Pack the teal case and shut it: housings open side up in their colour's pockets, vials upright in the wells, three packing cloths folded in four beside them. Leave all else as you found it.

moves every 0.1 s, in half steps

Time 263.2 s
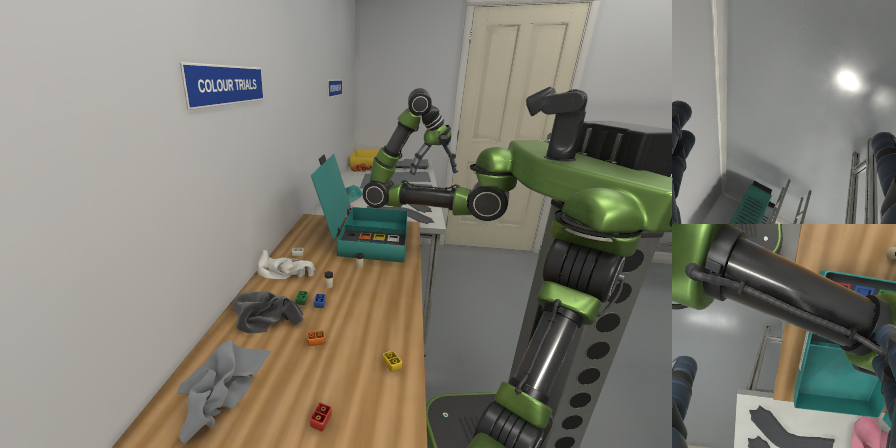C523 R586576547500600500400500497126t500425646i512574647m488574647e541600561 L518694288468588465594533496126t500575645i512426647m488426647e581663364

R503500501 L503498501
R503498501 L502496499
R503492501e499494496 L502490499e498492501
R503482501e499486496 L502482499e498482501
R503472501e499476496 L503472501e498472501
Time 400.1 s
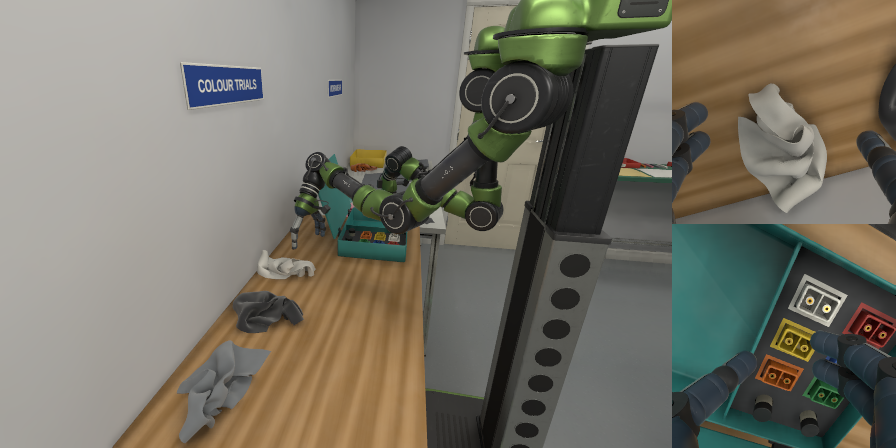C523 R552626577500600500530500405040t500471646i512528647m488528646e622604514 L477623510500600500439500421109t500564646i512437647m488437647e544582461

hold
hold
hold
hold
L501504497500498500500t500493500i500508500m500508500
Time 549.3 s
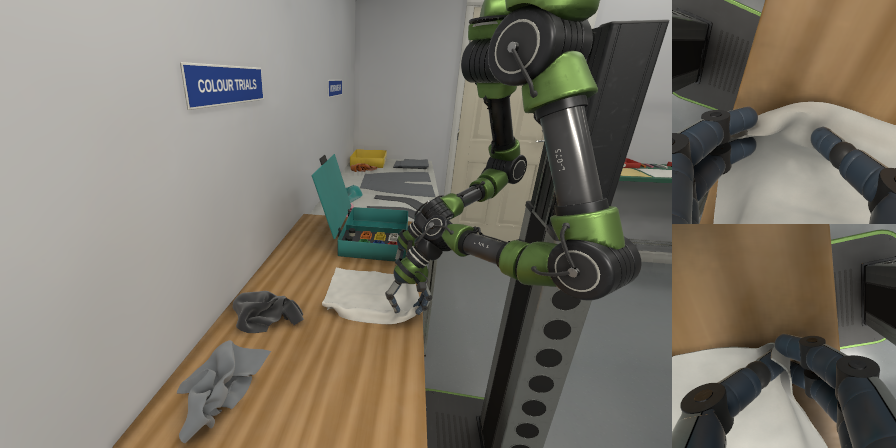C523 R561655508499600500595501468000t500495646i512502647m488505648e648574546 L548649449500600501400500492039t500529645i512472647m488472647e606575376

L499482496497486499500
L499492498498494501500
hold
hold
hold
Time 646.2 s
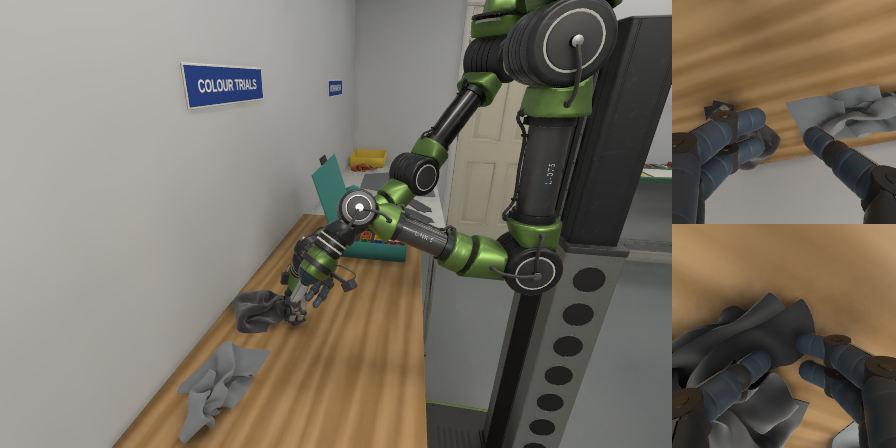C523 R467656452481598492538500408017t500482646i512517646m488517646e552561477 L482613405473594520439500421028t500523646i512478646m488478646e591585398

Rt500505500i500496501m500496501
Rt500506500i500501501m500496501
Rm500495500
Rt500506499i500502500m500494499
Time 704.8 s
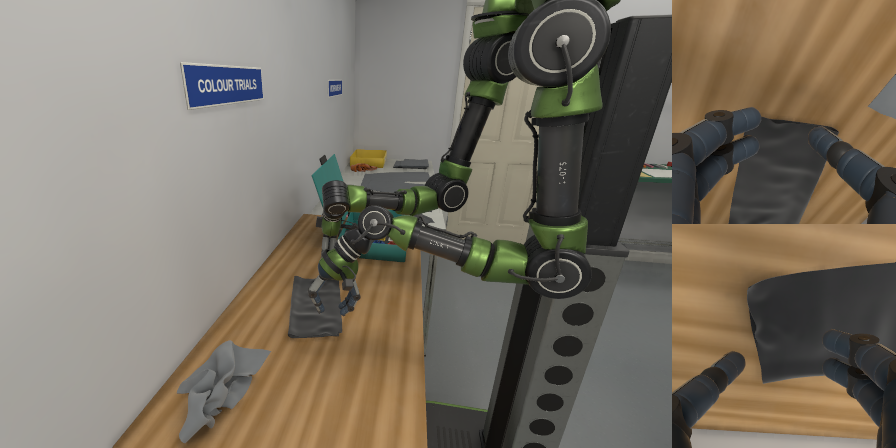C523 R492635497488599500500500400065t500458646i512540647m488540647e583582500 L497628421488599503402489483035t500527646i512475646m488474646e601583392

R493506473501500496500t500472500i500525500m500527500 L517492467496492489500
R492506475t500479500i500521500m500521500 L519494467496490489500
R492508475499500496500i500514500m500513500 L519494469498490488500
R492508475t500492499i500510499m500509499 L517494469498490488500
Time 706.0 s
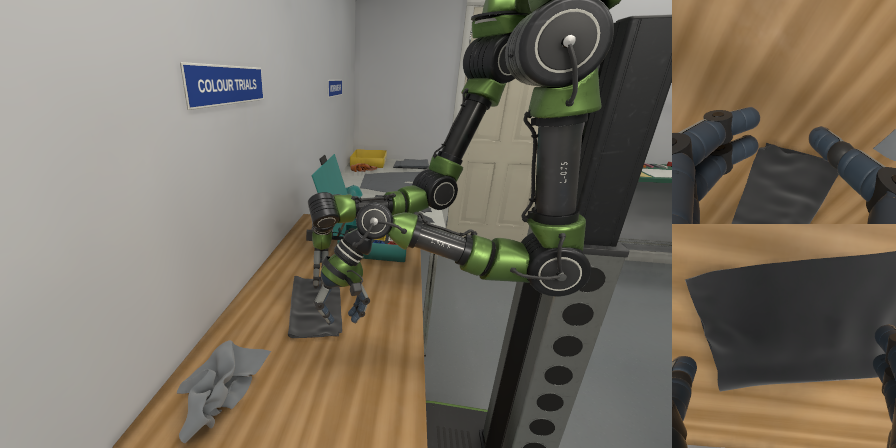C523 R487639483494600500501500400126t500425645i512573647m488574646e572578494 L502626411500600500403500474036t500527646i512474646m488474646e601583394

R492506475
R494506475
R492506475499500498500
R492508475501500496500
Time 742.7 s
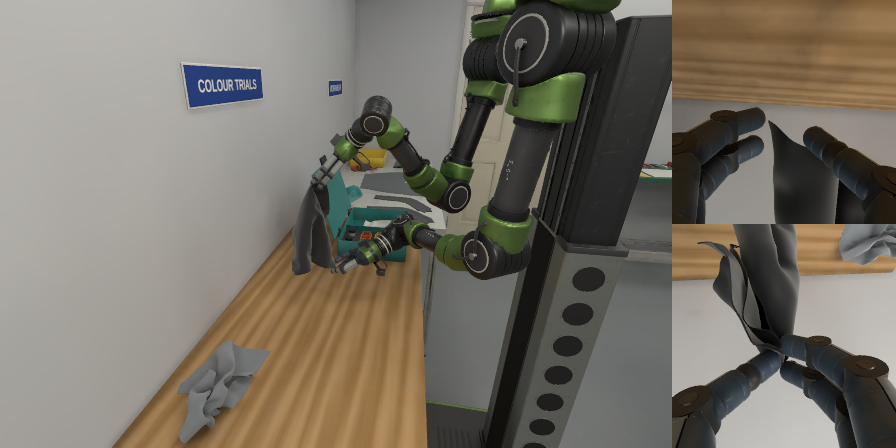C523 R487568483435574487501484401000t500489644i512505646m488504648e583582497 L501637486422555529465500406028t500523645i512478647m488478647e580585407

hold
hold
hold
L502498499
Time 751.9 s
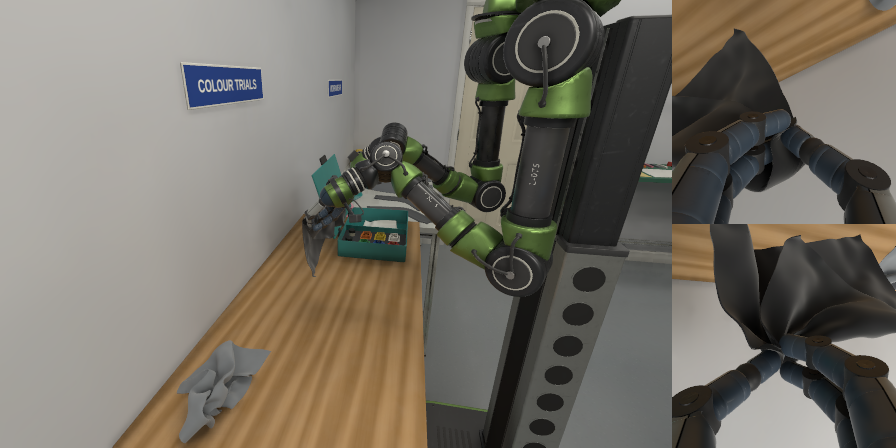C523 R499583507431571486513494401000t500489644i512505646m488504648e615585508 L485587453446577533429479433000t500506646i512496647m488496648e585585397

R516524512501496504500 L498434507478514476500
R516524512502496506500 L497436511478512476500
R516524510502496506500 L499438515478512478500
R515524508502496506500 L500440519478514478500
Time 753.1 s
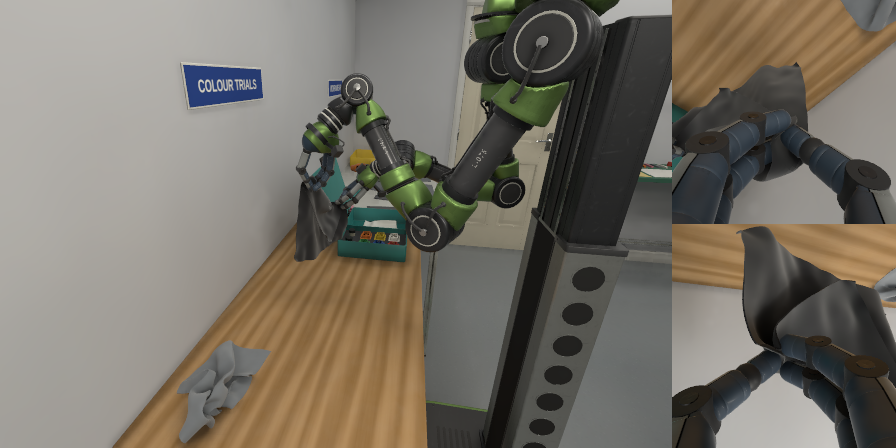C523 R504593511427567484519498402000t500489644i512505646m488503648e630582509 L485563461480597513413488453000t500506646i512496647m488496648e554577425

hold
hold
hold
hold
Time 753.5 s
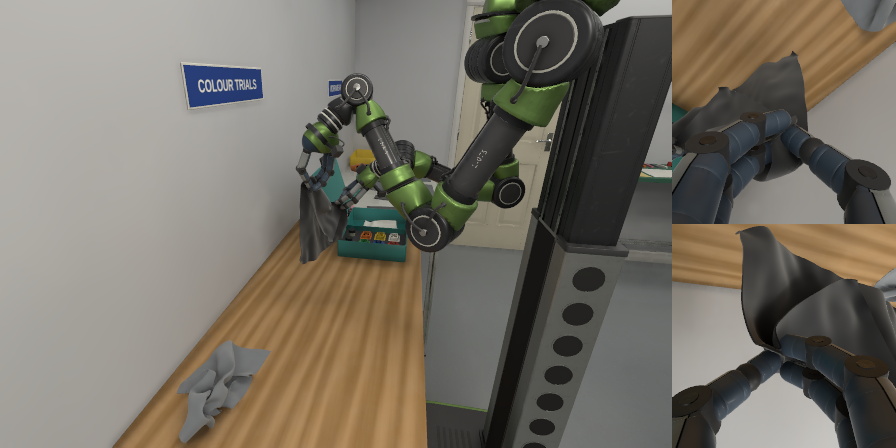C523 R504593510427567484519498402000t500489644i512505646m488503648e630582509 L485563461480597513413488453000t500506646i512496647m488496648e554577425

hold
hold
hold
hold
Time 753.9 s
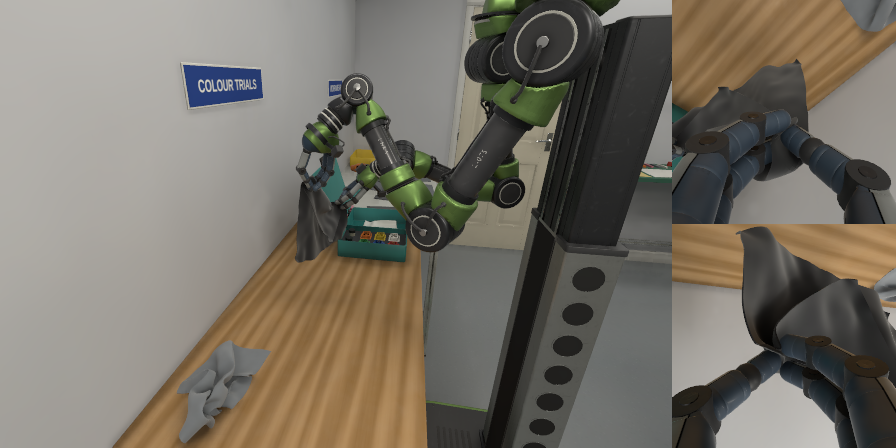C523 R504593510427567484519497402000t500489644i512505646m488503648e630582509 L485563461480597513413488453000t500506646i512496647m488496648e554577425

hold
hold
hold
hold
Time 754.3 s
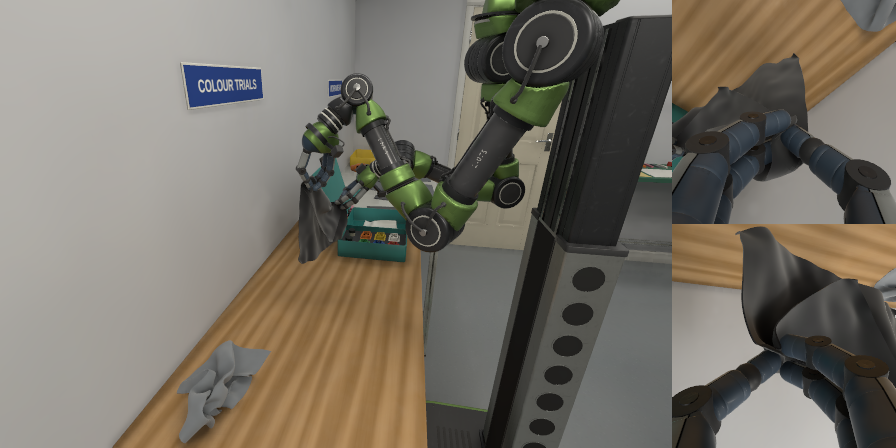C523 R504593510427567484519497402000t500489644i512505646m488503648e630582509 L485563461480597513413488453000t500506646i512496647m488496648e554577425

hold
hold
hold
hold
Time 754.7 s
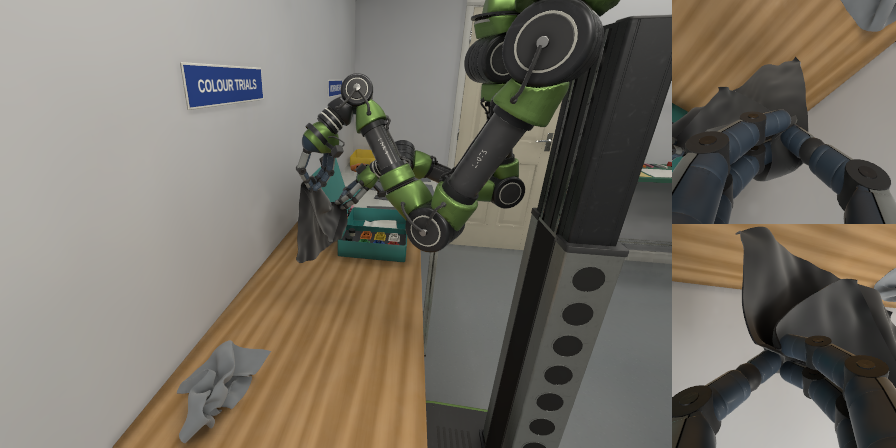C523 R504593510427567484519497402000t500489644i512505646m488503648e630582509 L485563461480597513413488453000t500506646i512496647m488496648e554577425

hold
hold
hold
hold
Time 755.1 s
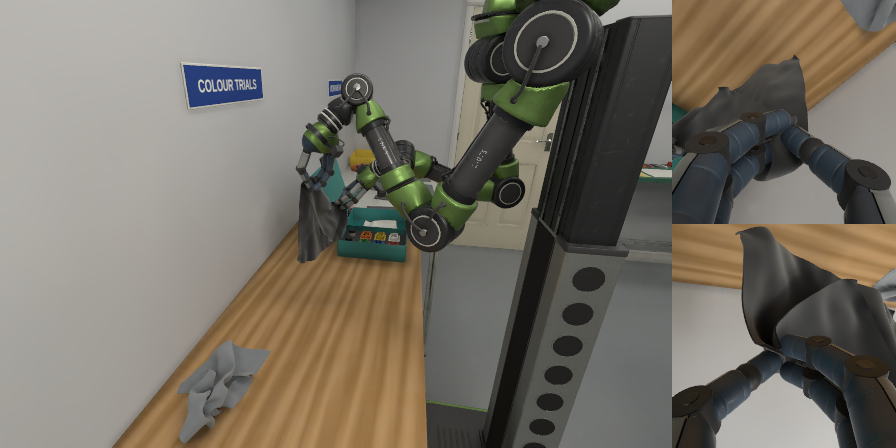C523 R504593510427567484519497402000t500489644i512505646m488503648e630582509 L485563461480597513413488453000t500506646i512496647m488496648e554577425

hold
hold
Rt500516492i500489494m500485491
Rt500506497i500499498m500497496
Rt500493500i500511500m500512498
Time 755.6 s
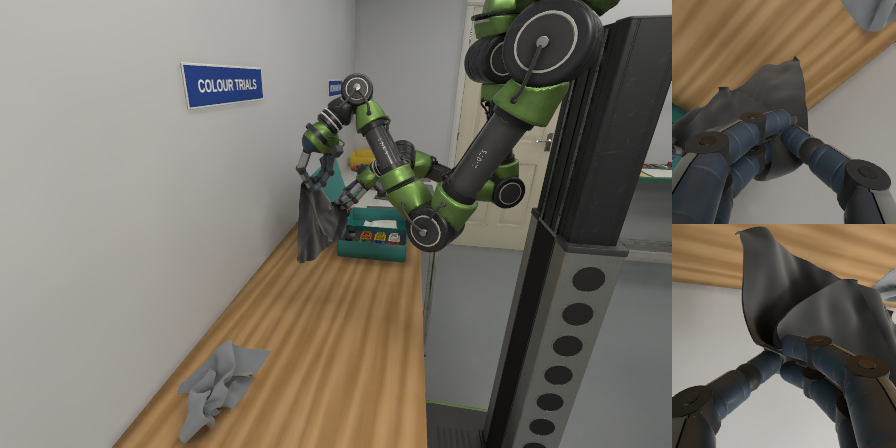C523 R504593510427567484519497402000t500489644i512506646m488504647e630582509 L485563461480597513413488453000t500506646i512496647m488496648e554577425

Rt500488502i500515501m500517500
Rt500486502i500516501m500519500
Rt500492501i500509501m500511501
Rm500504500
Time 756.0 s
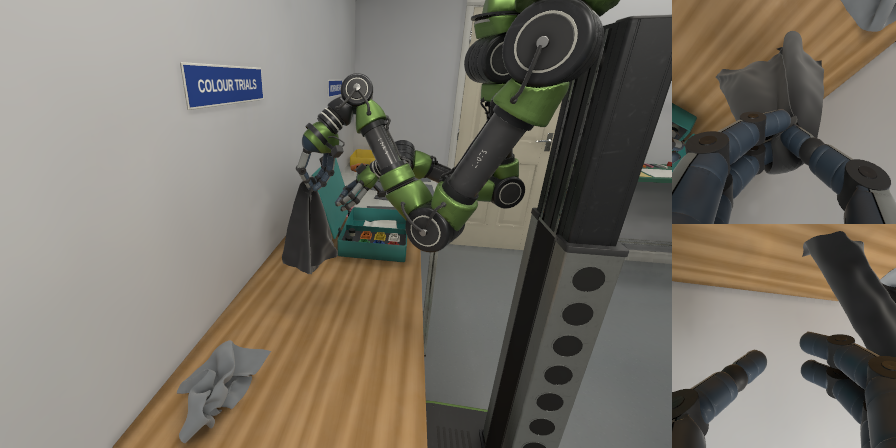C523 R504593510427567484519497402024t500479645i512520646m488519646e630582509 L485563461480597513413488453000t500506646i512496647m488496648e554577425

hold
hold
hold
R504498499
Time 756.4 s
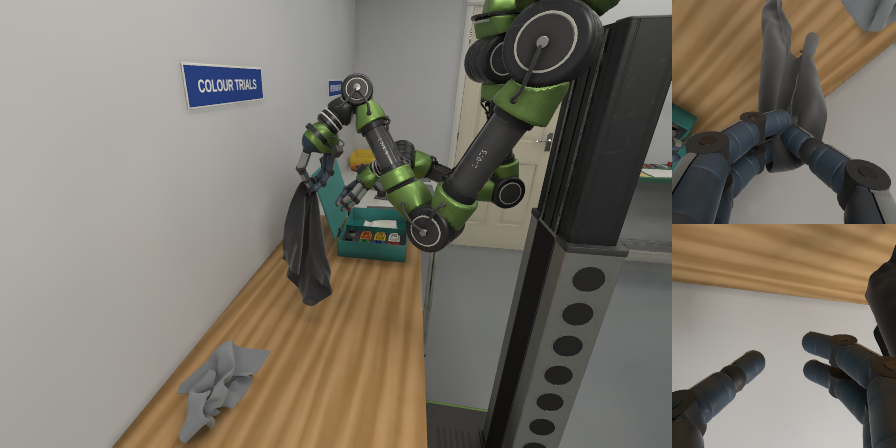C523 R504593510427567484519497402027t500477645i512522647m488521646e630582509 L485563461480597513413488453000t500506646i512496647m488496648e554577425

R509498501i500499500
R511498501
hold
hold
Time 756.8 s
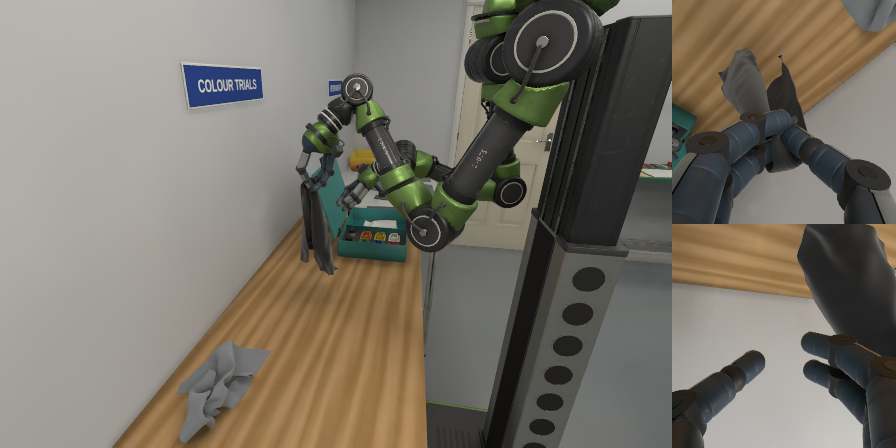C523 R505593511427567484519497402027t500477645i512521646m488521646e631582509 L485563461480597513413488453000t500506646i512496647m488496648e554577425

hold
hold
hold
hold
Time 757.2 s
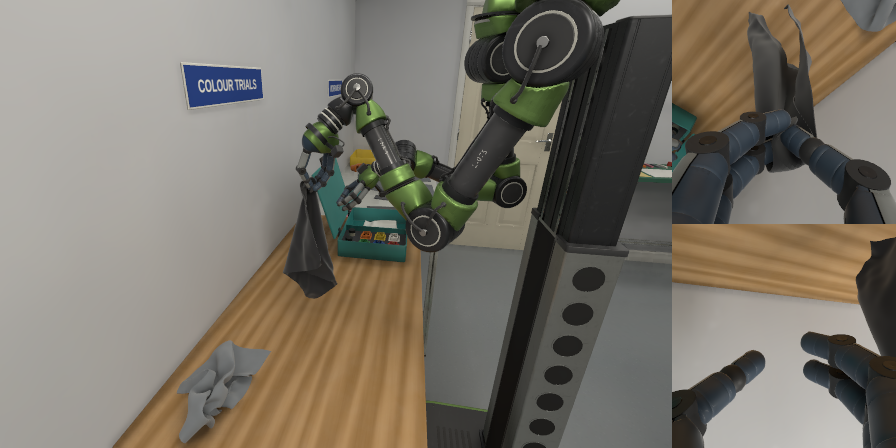C523 R505593511427567484519497402026t500477645i512521646m488521646e631582509 L485563461480597513413488453000t500506646i512496647m488496648e554577425

R513496500501498502500
R523496501499498504500
R538496501500496506500
R548496499499496509500
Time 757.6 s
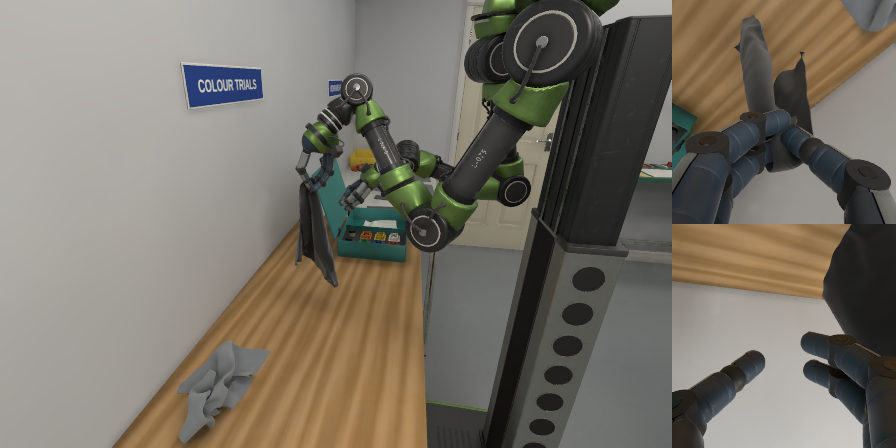C523 R508593511426565483520498402026t500477645i512521646m488521646e635581509 L485563461480597513413488453000t500506646i512496647m488496648e554577425

R553502494499496511500
R550508484499496511500
R537520471501496510500
R523526461501496508500
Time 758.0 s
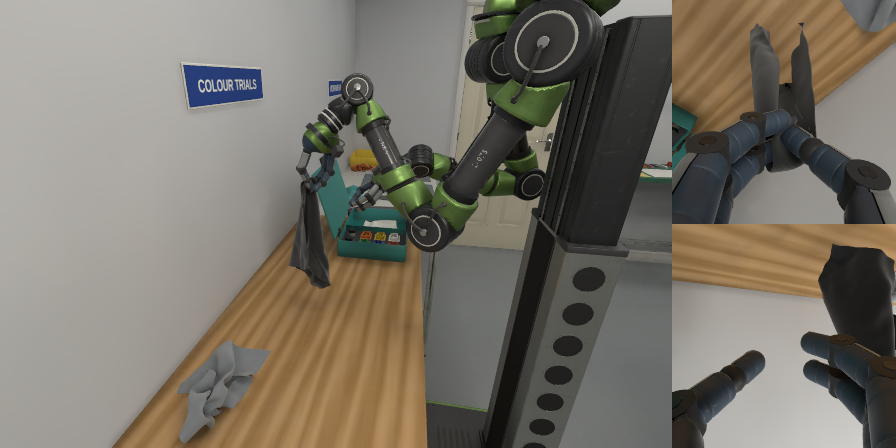C523 R516594509423561482522499403026t500477645i512521646m488521646e647576511 L485563461480597513413488453000t500506646i512496647m488496648e554577425

R515530455500496506500
R511530455500496506500
R511526461
R509520470499498504500
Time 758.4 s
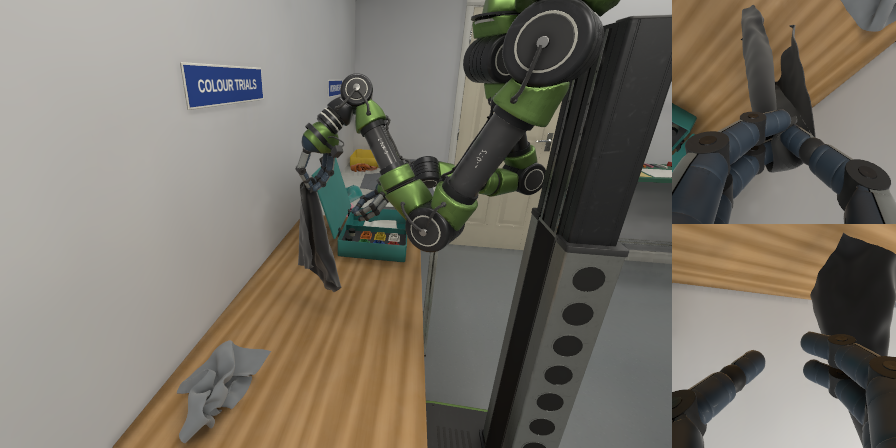C523 R517599502421558480524500403026t500477645i512521646m488521646e649575518 L484563461480597513413488453000t500506646i512496647m488496648e554577425

R507510481
hold
hold
R501500497
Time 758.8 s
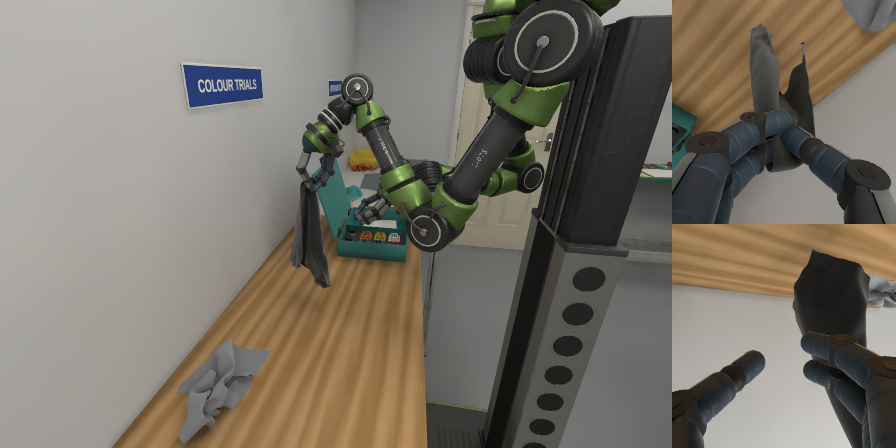C523 R518601500420557480525500403026t500477645i512521646m488521646e649574520 L485563461480597513413488453000t500506646i512496647m488496648e554577425

hold
hold
hold
hold
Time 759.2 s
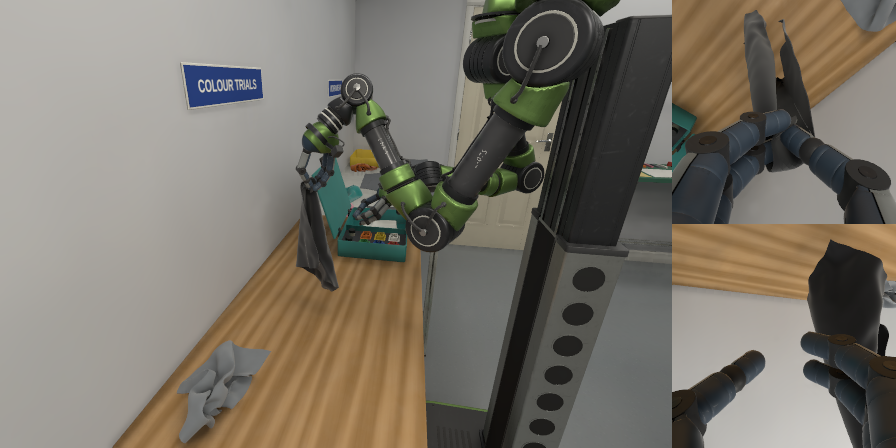C523 R518601500421557480525500403026t500477645i512521646m488521646e649574520 L485563461480597513413488453000t500506646i512496647m488496648e554577425

hold
hold
hold
hold
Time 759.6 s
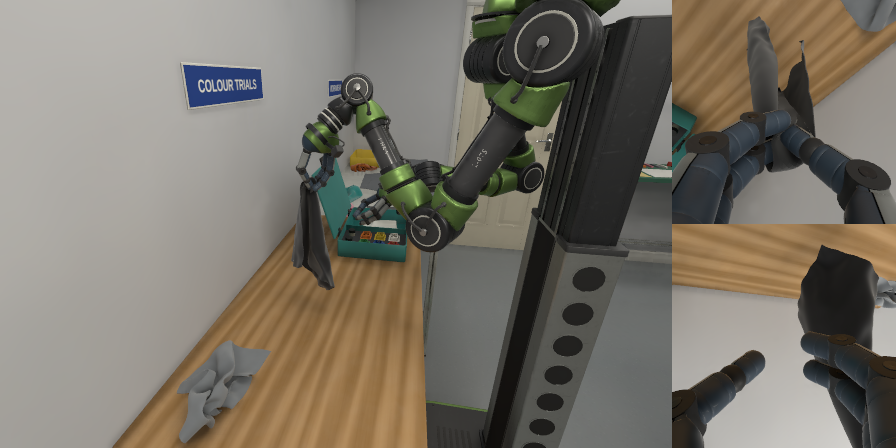C523 R518601500421557480525500403026t500477645i512521646m488521646e649574520 L485563461480597513413488453000t500506646i512496647m488496648e554577425

hold
hold
hold
hold
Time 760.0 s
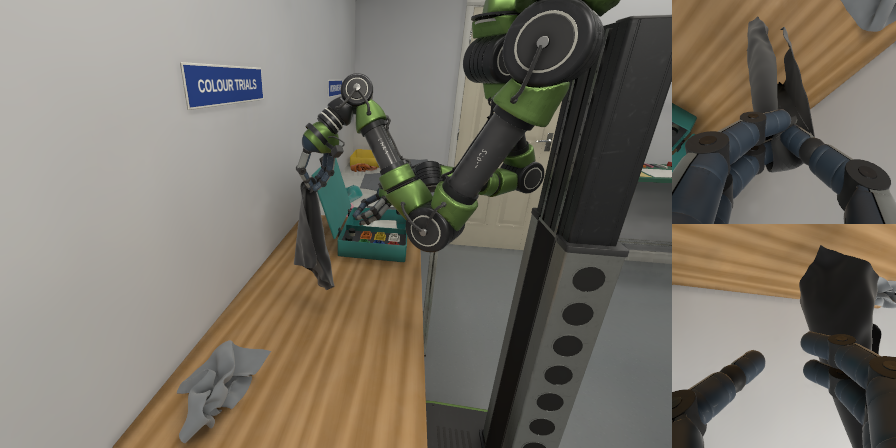C523 R518601500421557480525500403026t500477645i512521646m488521646e649574520 L485563461480597513413488453000t500506646i512496647m488496648e554577425

hold
hold
hold
hold
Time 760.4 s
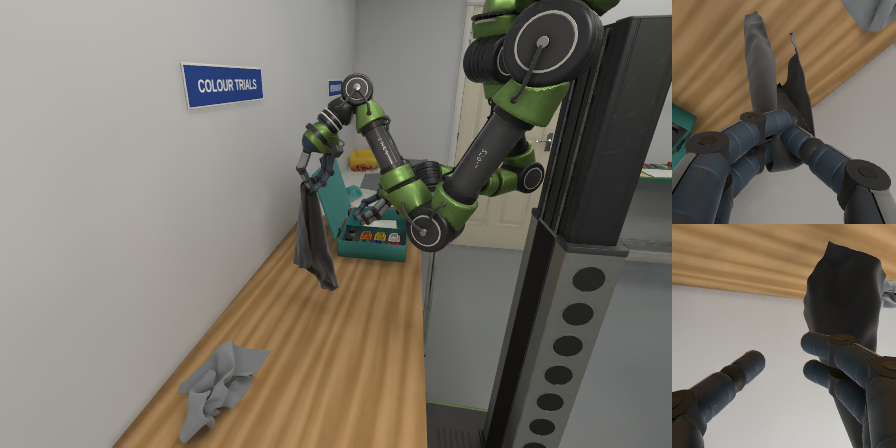C523 R518601500421557480525500403026t500477645i512521646m488521646e649574520 L485563461480597513413488453000t500506646i512496647m488496648e554577425

hold
hold
hold
hold
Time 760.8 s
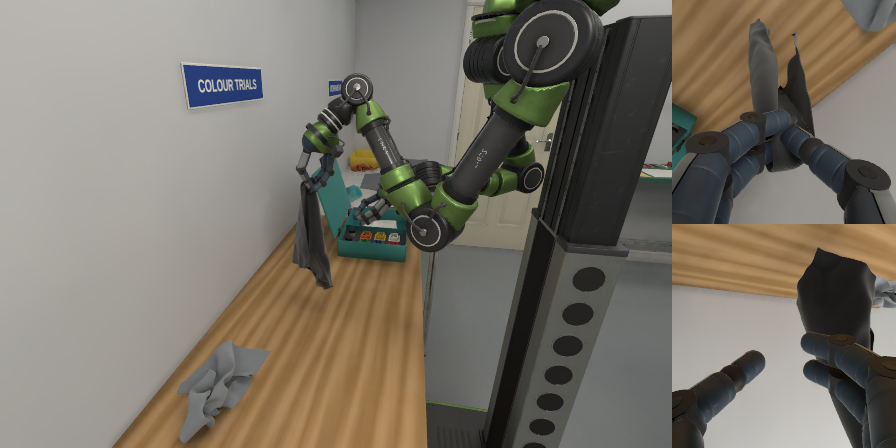C523 R518601500421557480525500403026t500477645i512521646m488521646e649574520 L485563461480597513413488453000t500506646i512496647m488496648e554577425

hold
hold
hold
hold
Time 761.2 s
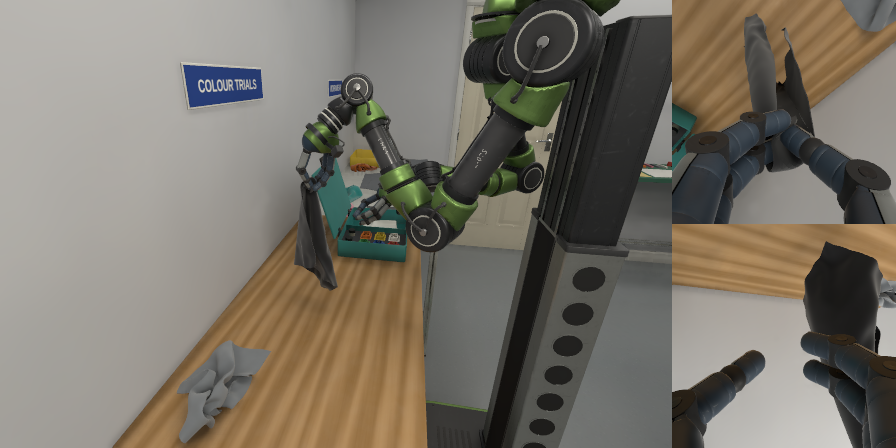C523 R518601500421557480525500403026t500477645i512521646m488521646e649574520 L485563461480597513413488453000t500506646i512496647m488496648e554577425

hold
hold
hold
hold
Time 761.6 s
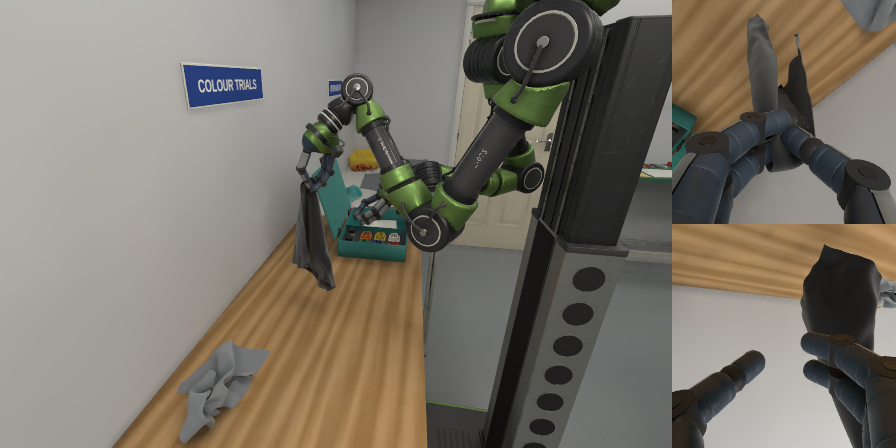C523 R518601500421557480525500403026t500477645i512521646m488521646e649574520 L485563461480597513413488453000t500506646i512496647m488496648e554577425

hold
hold
hold
hold
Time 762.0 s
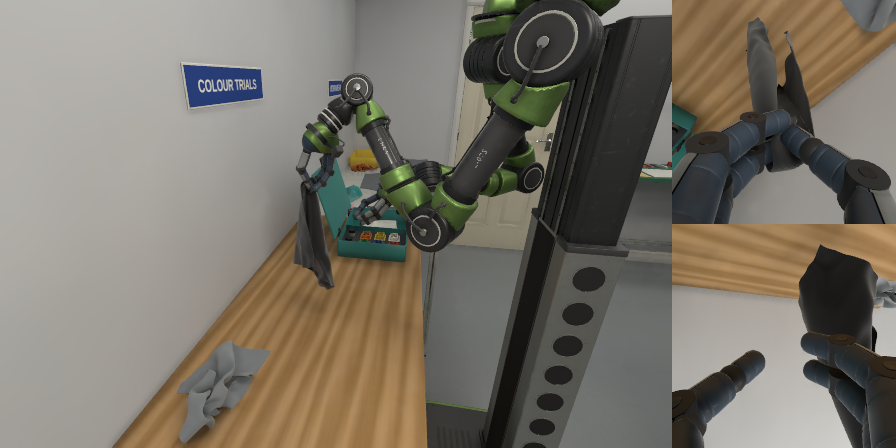C523 R518601500421557480525500403026t500477645i512521646m488521646e649574520 L485563461480597513413488453000t500506646i512496647m488496648e554577425

hold
hold
hold
hold
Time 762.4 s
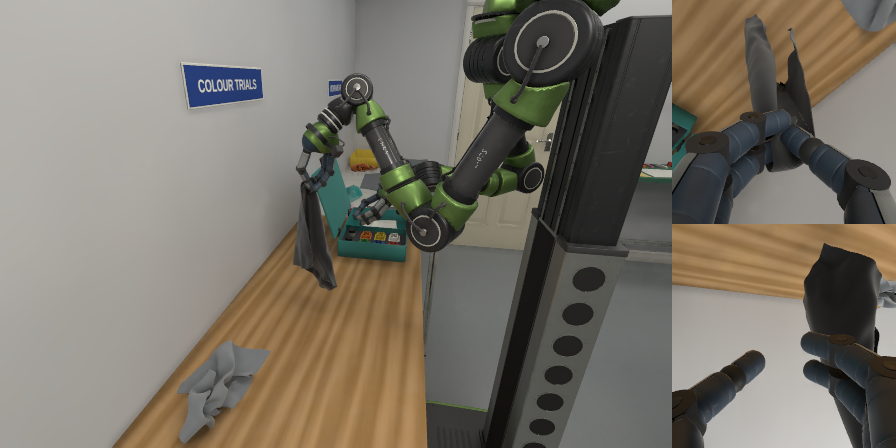C523 R518601500421557480525500403026t500477645i512521646m488521646e649574520 L485563461480597513413488453000t500506646i512496647m488496648e554577425

hold
hold
hold
hold
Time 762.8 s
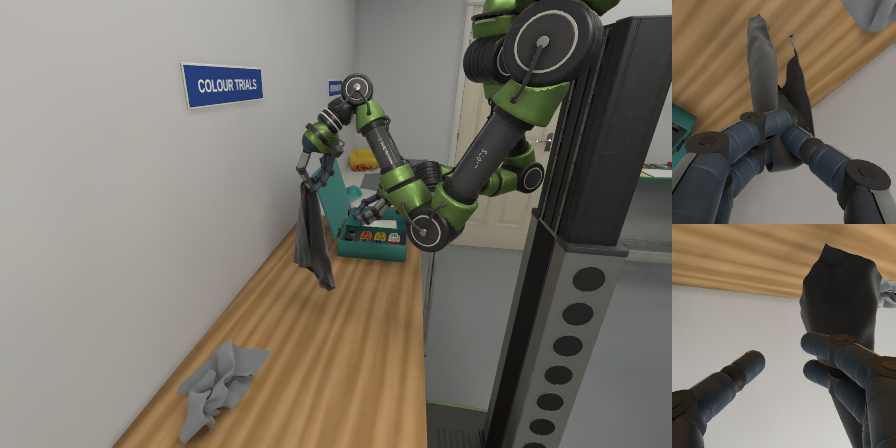C523 R518601500421557480525500403026t500477645i512521646m488521646e649574520 L485563461480597513413488453000t500506646i512496647m488496648e554577425

hold
hold
hold
hold
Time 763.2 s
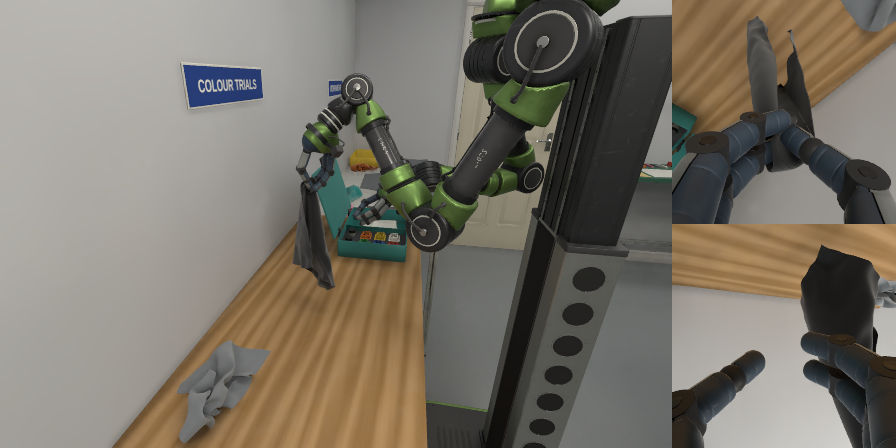C523 R518601500421557480525500403026t500477645i512521646m488521646e649574520 L485563461480597513413488453000t500506646i512496647m488496648e554577425

hold
hold
hold
hold
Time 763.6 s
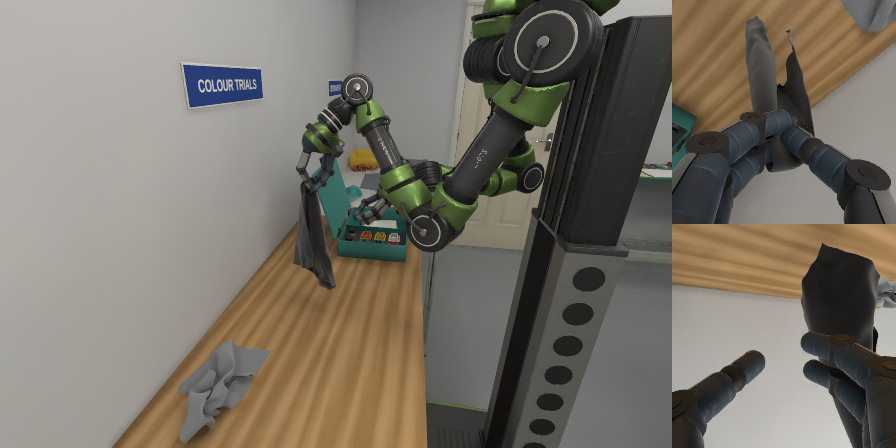C523 R518601500421557480525500403026t500477645i512521646m488521646e649574520 L485563461480597513413488453000t500506646i512496647m488496648e554577425

hold
hold
hold
hold
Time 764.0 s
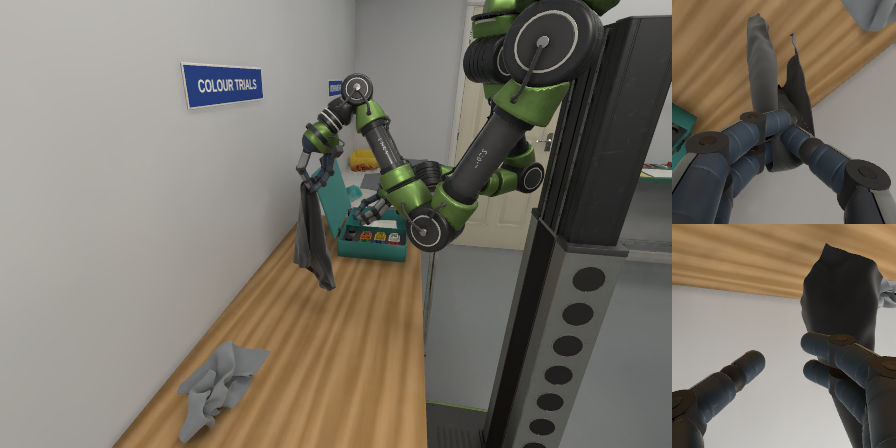C523 R518601500421557480525500403026t500477645i512521646m488521646e649574520 L485563461480597513413488453000t500506646i512496647m488496648e554577425

hold
hold
hold
hold
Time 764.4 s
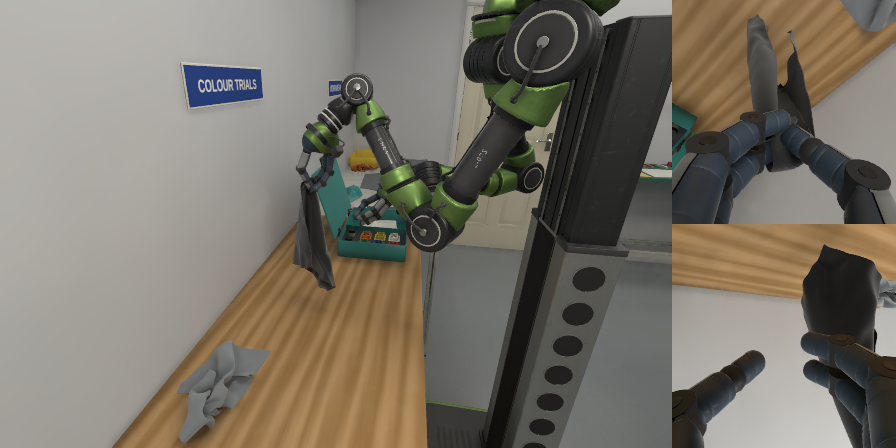C523 R518601500421557480525500403026t500477645i512521646m488521646e649574520 L485563461480597513413488453000t500506646i512496647m488496648e554577425

hold
hold
hold
hold
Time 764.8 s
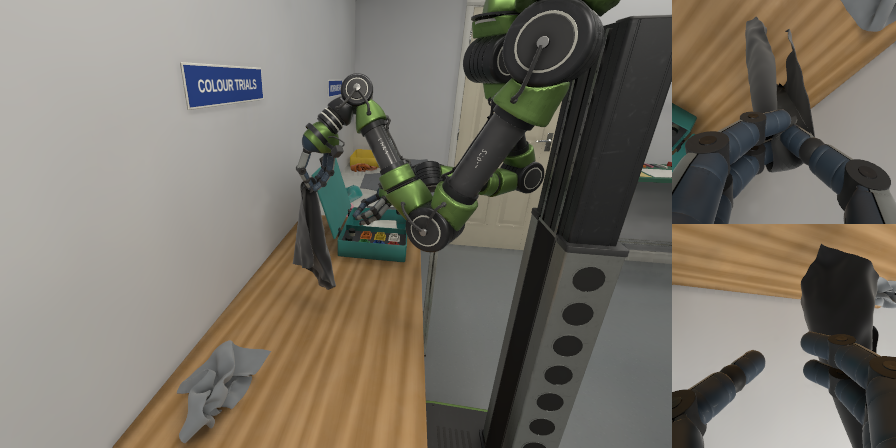C523 R518601500421557480525500403026t500477645i512521646m488521646e649574520 L485563461480597513413488453000t500506646i512496647m488496648e554577425

hold
hold
hold
hold
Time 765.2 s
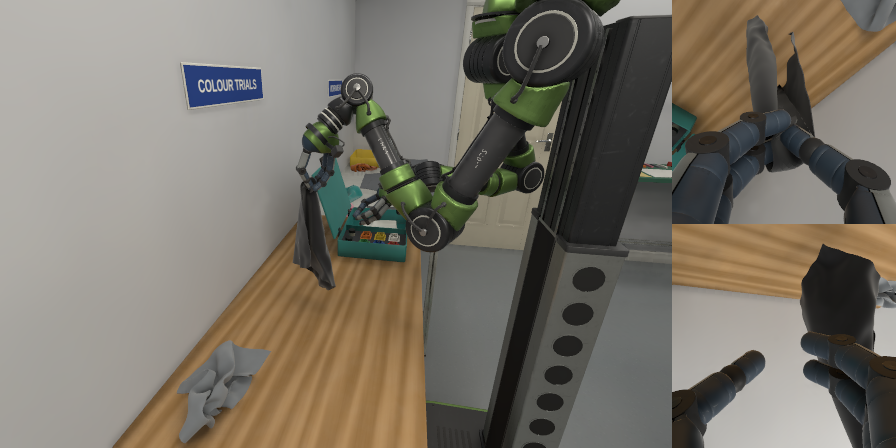C523 R518601500421557480525500403026t500477645i512521646m488521646e649574520 L485563461480597513413488453000t500506646i512496647m488496648e554577425

hold
hold
hold
hold
